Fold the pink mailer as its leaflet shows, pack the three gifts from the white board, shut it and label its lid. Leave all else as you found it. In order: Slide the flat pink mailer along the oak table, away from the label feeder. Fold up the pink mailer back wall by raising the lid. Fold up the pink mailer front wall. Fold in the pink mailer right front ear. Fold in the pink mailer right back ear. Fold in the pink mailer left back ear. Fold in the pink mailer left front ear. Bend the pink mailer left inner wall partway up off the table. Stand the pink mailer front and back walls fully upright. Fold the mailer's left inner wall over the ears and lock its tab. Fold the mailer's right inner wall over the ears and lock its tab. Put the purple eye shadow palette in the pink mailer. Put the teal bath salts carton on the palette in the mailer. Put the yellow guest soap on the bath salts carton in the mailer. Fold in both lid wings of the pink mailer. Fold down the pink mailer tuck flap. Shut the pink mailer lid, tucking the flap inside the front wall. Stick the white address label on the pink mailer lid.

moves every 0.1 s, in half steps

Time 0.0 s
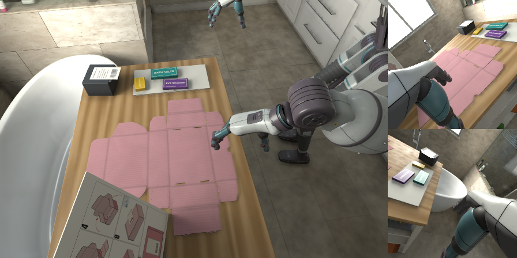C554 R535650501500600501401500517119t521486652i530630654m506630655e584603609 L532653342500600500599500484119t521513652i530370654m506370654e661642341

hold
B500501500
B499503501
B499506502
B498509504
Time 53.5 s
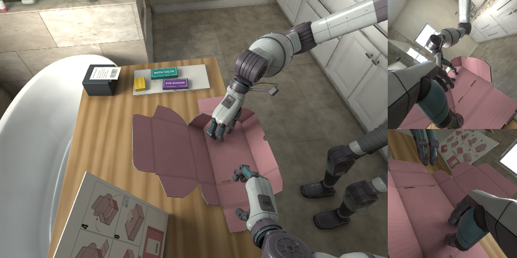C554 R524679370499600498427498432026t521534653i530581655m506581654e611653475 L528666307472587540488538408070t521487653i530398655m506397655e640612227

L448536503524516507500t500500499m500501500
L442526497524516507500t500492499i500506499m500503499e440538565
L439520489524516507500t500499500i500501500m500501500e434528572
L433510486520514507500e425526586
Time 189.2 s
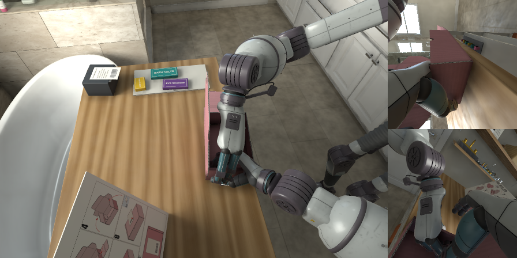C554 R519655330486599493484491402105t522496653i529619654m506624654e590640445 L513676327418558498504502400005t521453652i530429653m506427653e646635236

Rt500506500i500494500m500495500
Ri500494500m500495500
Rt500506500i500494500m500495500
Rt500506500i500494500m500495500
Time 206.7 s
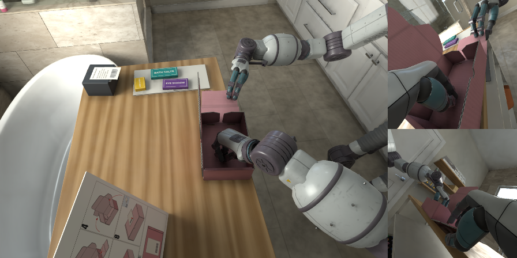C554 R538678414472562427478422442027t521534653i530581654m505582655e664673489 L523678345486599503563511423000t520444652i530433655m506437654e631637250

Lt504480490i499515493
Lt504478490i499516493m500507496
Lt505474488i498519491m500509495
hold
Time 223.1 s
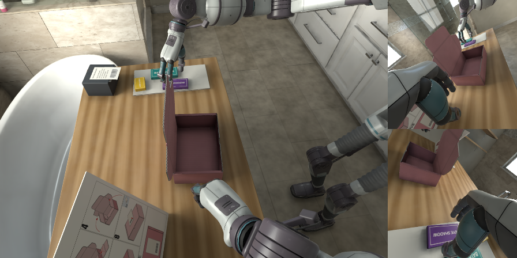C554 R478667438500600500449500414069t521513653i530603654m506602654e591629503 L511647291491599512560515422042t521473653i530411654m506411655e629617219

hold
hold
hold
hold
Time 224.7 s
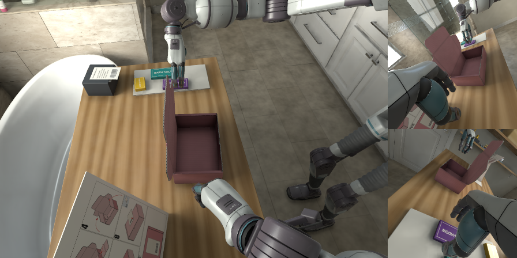C554 R483671438500600500499500400066t521515653i530601654m506601654e584628496 L510647291491599511560514422042t521473653i530411654m506411655e629617219

R502532500
R502534502
R500524500500500500500
R500520500
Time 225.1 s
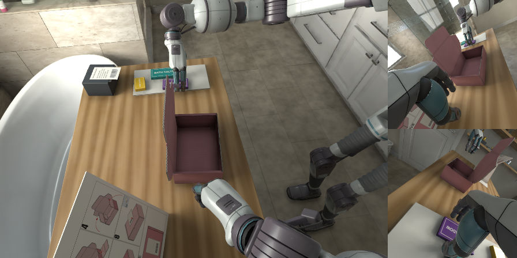C554 R483677438500600500504500400066t521515653i530601654m506601654e584630494 L510647291491599512560515422042t521473653i530411654m506411655e629617219

R500518500
R500516500t500502500i500498500m500498500
Rt500505500i500495500m500495500
hold
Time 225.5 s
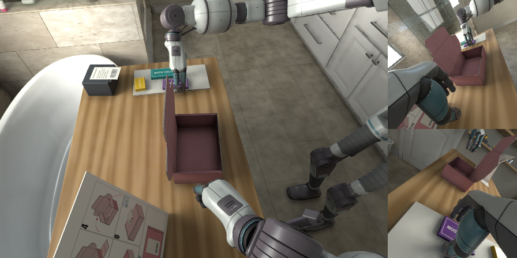C554 R483678438499600502504502400065t521515653i530600654m506600654e584630494 L511647291491599512560515422042t521473653i530411654m506411655e629617219

Ri500495500m500495500
Rt500505500i500495500m500495500
R500514500i500495500m499500500
Ri500495500
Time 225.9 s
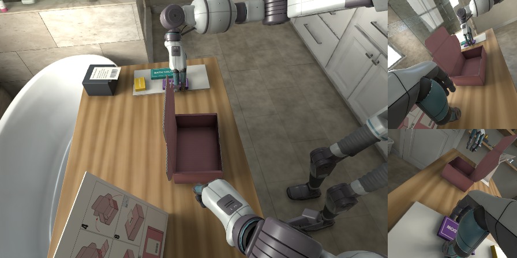C554 R483678438499600502504502400059t521515653i530594654m506596655e583630494 L511647291491599512560515422042t521473653i530411654m506411655e629617219

Rt500506500i500495500
Ri500495500
Rt500506500i501500500
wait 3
Rt500506500i499500500
hold
Rt500504500i499498500
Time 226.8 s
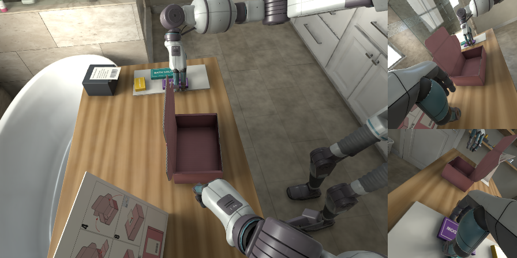C554 R483678438499600502504502400057t521516653i530591655m506597655e584630494 L511647291491599512560515422042t521473653i530411654m506411655e629617219

Rt500509500i500495500m501498500
Rt501513499i500493499m501496499
Rt501514499i500492498
Rm500496499
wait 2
R500498500
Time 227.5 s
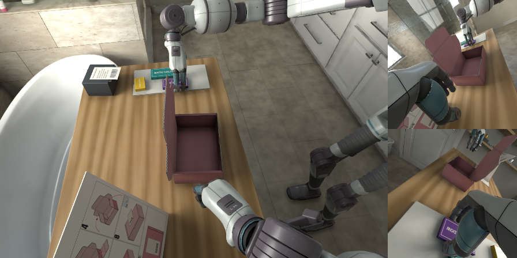C554 R483678438499600502504502400057t522516653i530591654m506597654e583630494 L511647291491599512560515422042t521473653i530411654m506411655e629617219

R500480500
R500444502t501513499i500492499m500496500
R500420502e491468514 L500498500
R502436500498500500500i500490499m500497500
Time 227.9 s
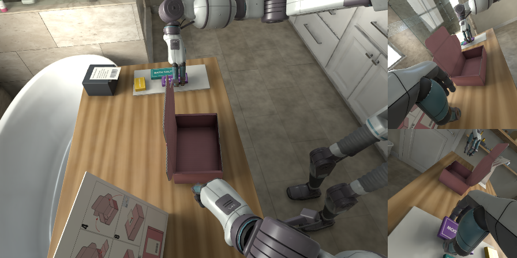C554 R483669438500600500504500400051t521521653i530591655m506594654e583627495 L510647291491599512560515422042t521473653i530411654m506411655e629617219

hold
hold
hold
hold
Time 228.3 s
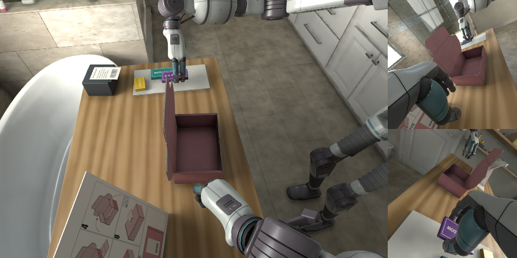C554 R483666438500600500504500400051t521521653i530590655m506593654e582626496 L510647291491599512560515422042t521473653i530411654m506411655e629617219

hold
R514478497500516500500
R527458491500530500500
R539452484500540500500
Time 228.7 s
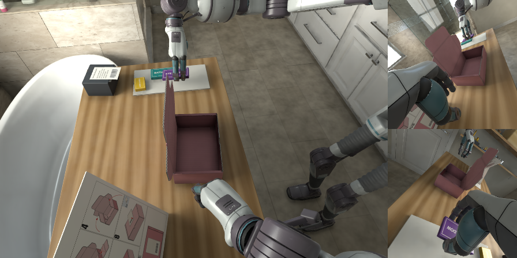C554 R485662437500600500494500400051t521520653i530590655m506593654e586625500 L510647291491599512560515422042t521473653i530411654m506411655e629617219

R544462470498540500500
R546478459498540500500
R543488450498540500500
R541496448498540498500
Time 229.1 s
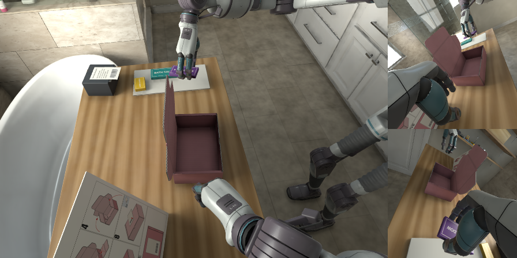C554 R494656429500600500466500406051t521520653i530590655m506593654e595626507 L510647291491599512560515422042t521473653i530411654m506411655e629617219

R539496446498538498500
R539500446500538500500
R539500446500540500500
R537500444498540500500
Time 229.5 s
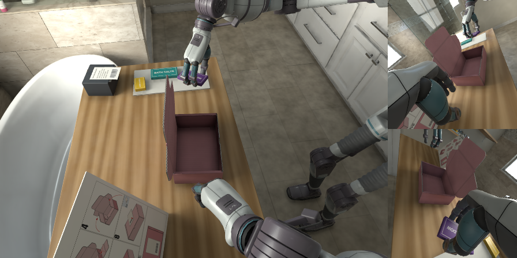C554 R502656419500600501441501419051t521520653i530590655m506593654e600628510 L510647291491599512560515422042t521473653i530411654m506411655e629617219

R531500442498540500500
R526500437500538500500
R518500437500540500500
R510500432500540500500
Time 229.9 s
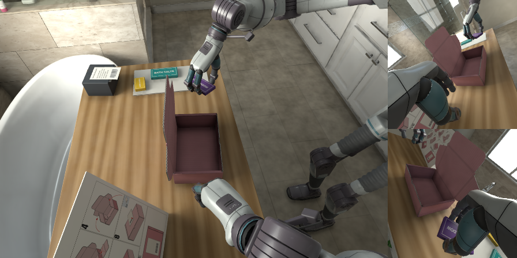C554 R507656406500600500421500438051t521520653i530590655m506593654e599633506 L510647291491599512560515422042t521473653i530411654m506411655e629617219

R502500432500540500500
R496500432500538500500
R492500433500538498500
R490502433500540498500
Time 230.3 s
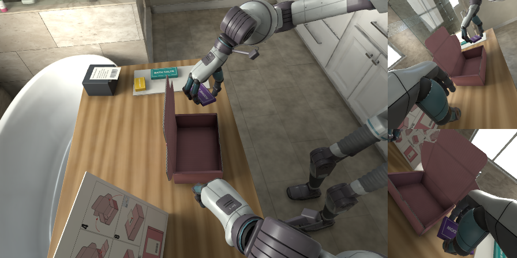C554 R507656393500600499407500462051t521520653i530590655m506593654e592640493 L510647291491599511560514422042t521473653i530411654m506411655e629617219

R488500433502540500500
R490502433502540500500
R490502431502538500500
R491502417502528500500e455516405
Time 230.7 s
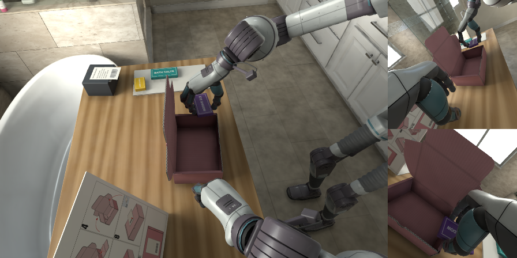C554 R505656380500600499401500489051t521520653i530590655m506593654e583646475 L510647291491599511560514422042t521473653i530411654m506411655e629617219

R491500403502518500500e453508401
R492502389e456506397
R494510386e464506400
R494536399e480512419
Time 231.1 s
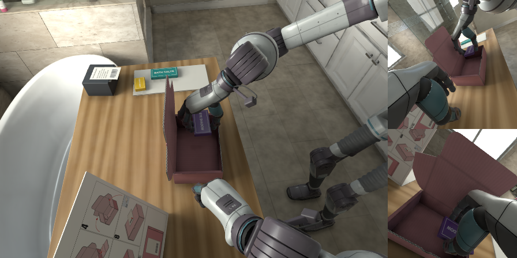C554 R503656359500600500400500497051t521520653i530590655m506593654e575648455 L510647291491599511560514422042t521473653i530411654m506411655e629617219

R490566423500500500500e501522442
R488596457e520532473
R491608483e530534498
R494590502
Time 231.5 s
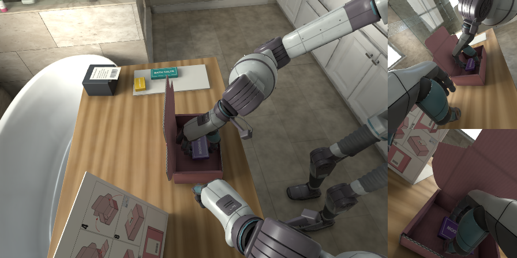C554 R501673348501600501400501498051t521520653i530590655m506593654e577653447 L510647291491599512560514422042t521473653i530411654m506411655e629617219

R498556504t502509499i499492499m500498500
R500526504t501503500i500497500m500499500
Rt499500500i500501500m500501500
Rt500499500
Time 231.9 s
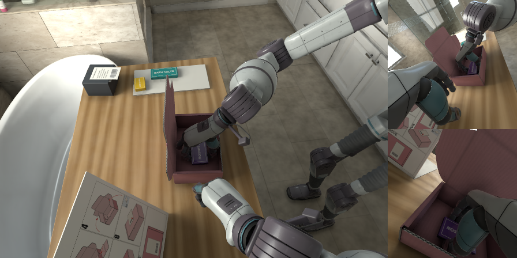C554 R501678348499600500400499497052t522520653i530591655m506593654e579655448 L511647291491599512560515422042t521473653i530411654m506411655e629617219

Rt500499500i500501500m500502500
Rt500498500i500502500
Rt500496500i500504500m500504500
Rt500493500i500511500m500508500
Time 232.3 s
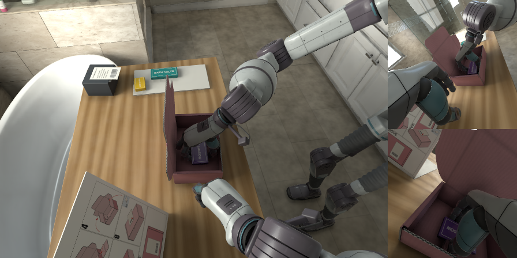C554 R501679348500600499400500497053t521519653i530591654m506595654e579655448 L510647291491599512560515422042t521473653i530411654m506411655e629617219

Rt500492500i500513500m500509500
R500514502t500492500i500513500m500509500
Rt500492500i500510500
Ri500507500
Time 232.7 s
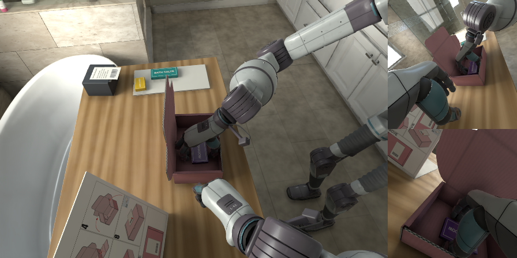C554 R501679348500600500400500497067t521515653i530603654m506601654e579655448 L511647291491599512560515422042t521473653i530411654m506411655e629617219

Ri500504500m500505501
Rt500499500i500502500m500502501
Rt500502500i500499500m500501501
Rt500507500i500495500m500499500
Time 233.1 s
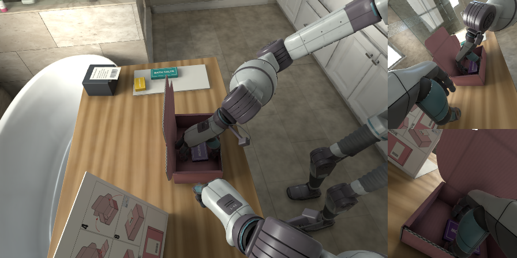C554 R501679348500600500400500497070t521513653i530606654m506601654e579655448 L511647291491599512560515422042t521473653i530411654m506411655e629617219

Rt501512499i500492500m500498500
Rt501514499i500492500m500497500
R500490502t501512499
R502446502t500501500i500498500m500501500
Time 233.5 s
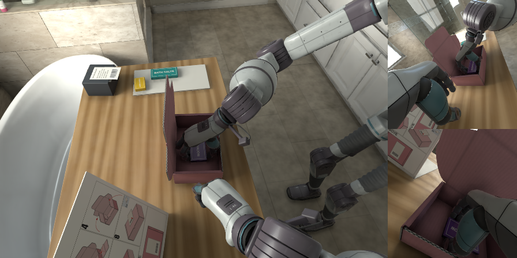C554 R501677348500600500400500497054t522524652i530598654m506599654e579655448 L510647291491599512560514422042t521473653i530411654m506411655e629617219

R502402502t499491501i500504500m500504501e468468494
R504382504t499487501i500506500m500505501e460456494
R509398525i500505500
R507422556m500502500
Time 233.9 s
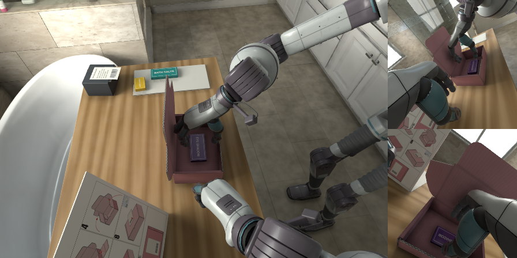C554 R502656351500600500400500497071t521512653i530604654m506604655e573648447 L510647291491599512560515422042t521473653i530411654m506411655e629617219

R507456589500496500500
R506484610500486500500e528488604
R508500617500478498500e539486620
R505502618500474498500e547482625
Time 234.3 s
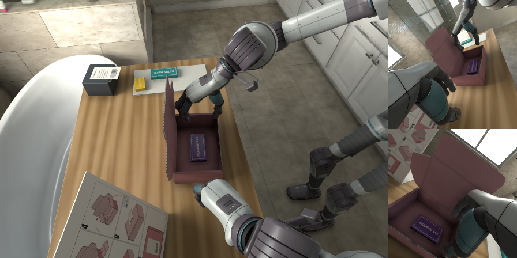C554 R503652372500600500401500487072t521512653i530604654m506605655e577646466 L510647292491599512560515422042t521473653i530411654m506411655e629617219

R506504614500472500500e553480621
R506502614500472500500e559474619
R506502614500470500500e564466616
R506502616500470500500e566460610
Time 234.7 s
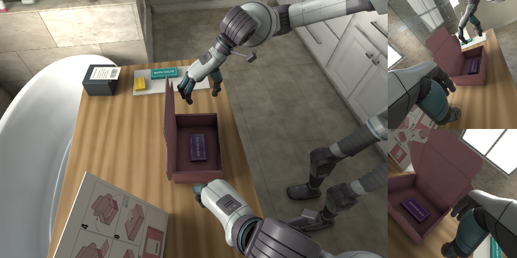C554 R504653395499600500406500467072t521512653i530604654m506605655e588640490 L510647291491599512560515422042t521473653i530411654m506411655e629617219

R494504614500470500500e559458597
R472504607498472498500e544456579
R445502595498472498500e521460549
R423500580500472500500
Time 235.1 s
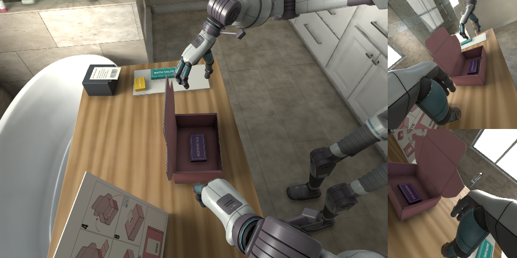C554 R498653416500600500414500448072t521512653i530604654m506605655e597632506 L510647291491599512560515422042t521473653i530411654m506411655e629617219

R412504571500472500500
R410510573500472500500
R418516578500470500500
R429524584500470502500
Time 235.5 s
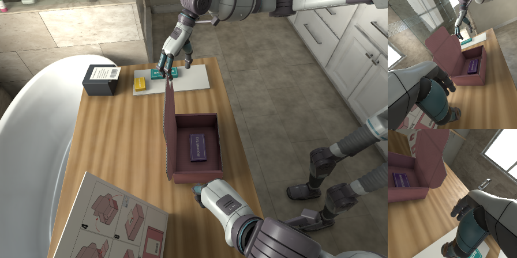C554 R481655431501600500427501432072t521512653i530604654m506605655e593628505 L510647291491599512560515422042t521473653i530411654m506411655e629617219

R437532589500472502500
R439538591500472502500
R439538589500472502500
R439540589502472502500
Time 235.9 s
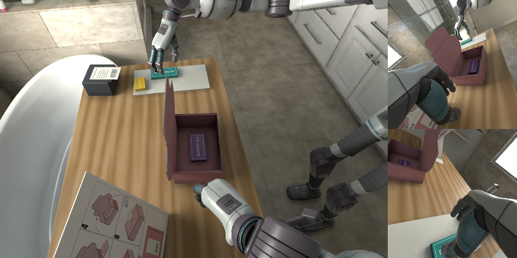C554 R468663449501600499442499419072t521512653i530604654m506605655e588626501 L510647291491599511560515422042t521473653i530411654m506411655e629617219

R454532570502476502500
R478516537
R495504510
R502498500
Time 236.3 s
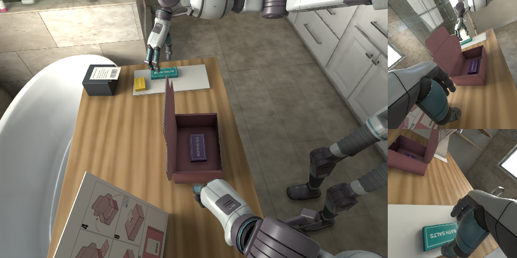C554 R464666456500600499449499414072t521512653i530604654m506605655e583624497 L510647291491599512560514422042t521473653i530411654m506411655e629617219

hold
hold
hold
R498502500
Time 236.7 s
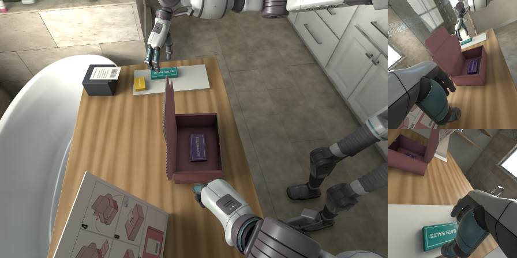C554 R464666456500600500449500414072t521512653i530604654m506605655e583624497 L510647291491599512560515422042t521473653i530411654m506411655e629617219

hold
R498500500
hold
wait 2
R500504500500486500500
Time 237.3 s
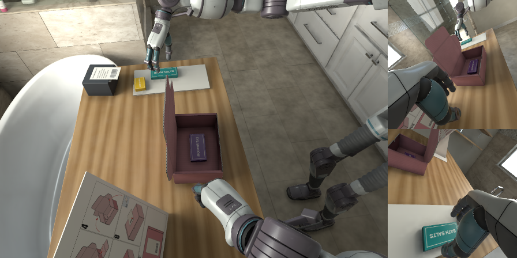C554 R463666456500600500449500414072t521512653i530604654m506605655e583624497 L510647291491599512560515422042t521473653i530411654m506411655e629617219

R502508500500472500500
R500510498500464500500
R500512498500462500500
R500510498500462500500
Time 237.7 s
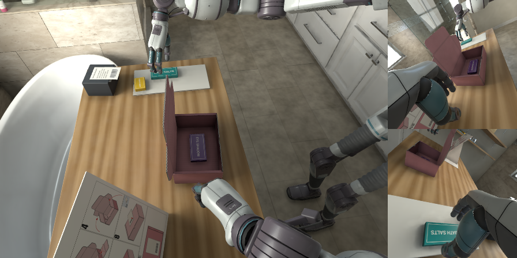C554 R464668456500600499469499405072t521512653i530604654m506605655e577623492 L510647291491599512560514422042t521473653i530411654m506411655e629617219

R502510500502464500500
R502510498502464500500
R502510500502464500500
R500510498500464500500
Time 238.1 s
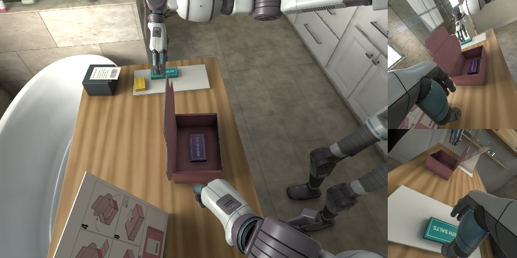C554 R464670456500600500494500400072t521512653i530604654m506605655e571620486 L510647291491599511560514422042t521473653i530411654m506411655e629617219

R500512500500466500500
R500524498502478498500
R500532500
R500532500
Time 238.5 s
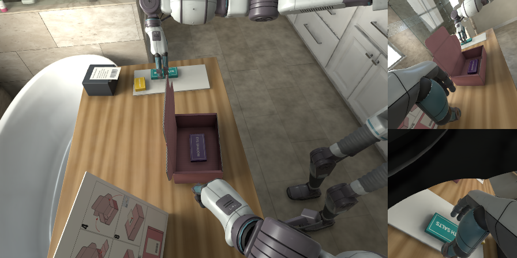C554 R464674456500600500511500401072t521512653i530604654m506605655e566617479 L510647291491599512560514422042t521473653i530411654m506411655e629617219

R500524502
R500520500
R500520500
hold
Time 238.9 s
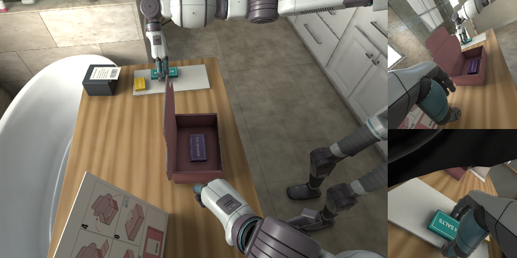C554 R464678456500600500510500401072t521512653i530604654m506604654e566618478 L510647291491599512560515422042t521473653i530411654m506411655e629617219

R500510500500500500500
hold
Rt500503500i500498500m500499500
Rt500506500i500494500m500495500
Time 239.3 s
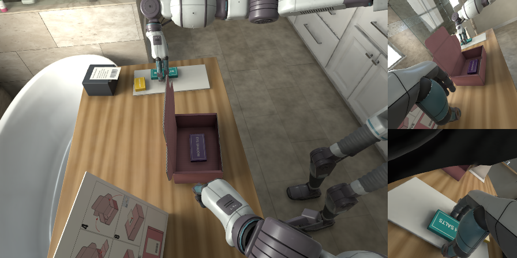C554 R464678456500600499511499401072t521512653i530604654m506604654e566618478 L510647291491599512560515422042t521473653i530411654m506411655e629617219

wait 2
Rt501500500i500495500m500495500
hold
Ri500495500m500495500
Ri500495500m500495500
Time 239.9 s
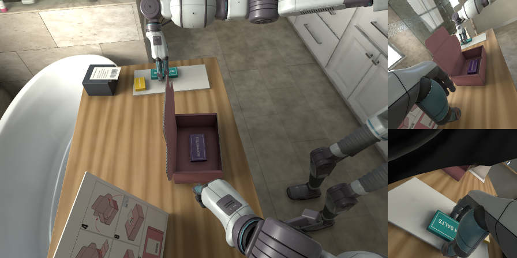C554 R464678455500600499511499401067t521513653i530602654m506598654e566618478 L510647291491599512560515422042t521473653i530411654m506411655e629617219

hold
Rt500501500i500495500m500495500
hold
Rm500495500
Ri500495500m500495500
Rt500501500
Ri500495500m500495500
Ri500495500m500495500
Ri500495500m500495500
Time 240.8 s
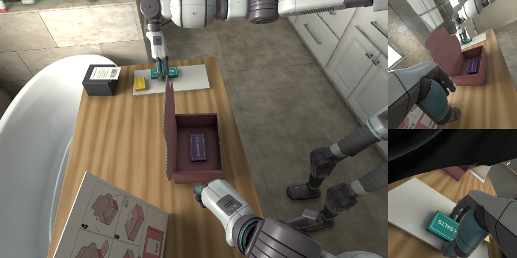C554 R464678455500600499511499401064t521512653i530598655m506594655e566618478 L510647291491599512560515422042t521473653i530411654m506411655e629617219

Ri500495500m500494500
Ri500495500
Ri500495500
Ri500495500m500494499
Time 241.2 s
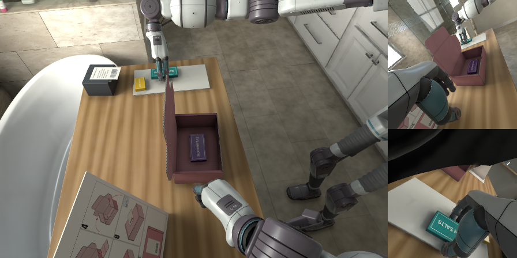C554 R464677455500600498511499401061t521512653i530593655m506594655e566618478 L510647291491599512560515422042t521473653i530411654m506411655e629617219

Ri500495500
Ri500494500m500494500
Rm500501500
hold
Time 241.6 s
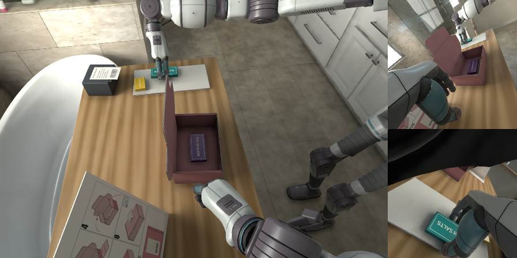C554 R464677455500600498511498401059t521512653i530593655m506590655e566618478 L510647291491599512560515422042t521473653i530411654m506411655e629617219

Ri500492499
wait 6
Ri500496499
Rt500507500i500495499m500498500
Rt501512499i500492498m500497499
Rt501515499i500489498m500496499
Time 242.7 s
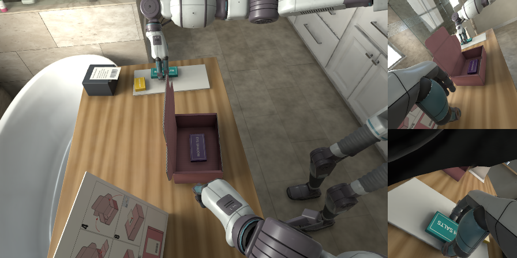C554 R464678456500600499510499401058t521513653i530593655m506590655e566618478 L510647291491599512560515422042t521473653i530411654m506411655e629617219

hold
Rt501514499i500491499m500496499
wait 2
R500496500
R500476500
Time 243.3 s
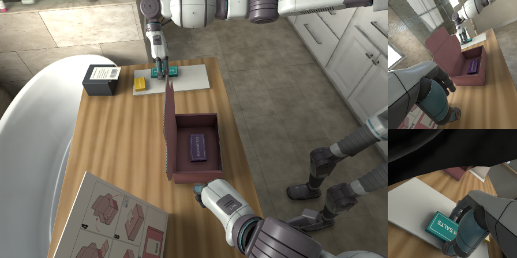C554 R464677456501600499510499401053t521515653i530589654m506589654e566618478 L510647291491599512560515422042t521473653i530411654m506411655e629617219

R500440500e503480522
R500416500
R502436502
hold
